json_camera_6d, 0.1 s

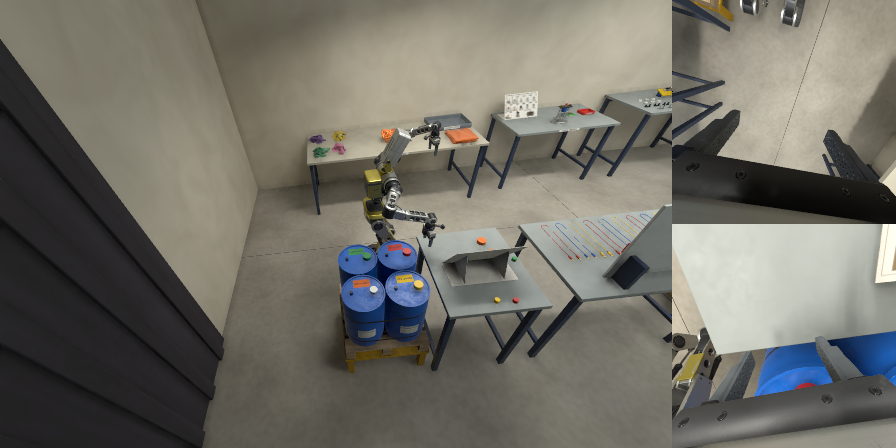R 644 119 1972, 9 74 66, 15 65 -75, 80. L 793 -600 2299, 9 74 66, -12 -65 75, 110. Base. Camera 1532, -9 -74 -66
{"right": {"position": [0.644, 0.119, 1.972], "rotation": [0.985, -0.165, 0.053, 0.149, 0.648, -0.747], "gripper": 0.080}, "left": {"position": [0.793, -0.600, 2.299], "rotation": [-0.989, 0.148, -0.028, -0.119, -0.653, 0.748], "gripper": 0.110}, "base": [0.000, 0.000, 0.000]}

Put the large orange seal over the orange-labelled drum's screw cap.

{"right": {"position": [0.645, 0.118, 1.972], "rotation": [0.985, -0.162, 0.055, 0.148, 0.647, -0.748], "gripper": 0.080}, "left": {"position": [0.794, -0.601, 2.300], "rotation": [-0.989, 0.146, -0.030, -0.119, -0.653, 0.748], "gripper": 0.110}, "base": [0.041, 0.002, 0.110]}
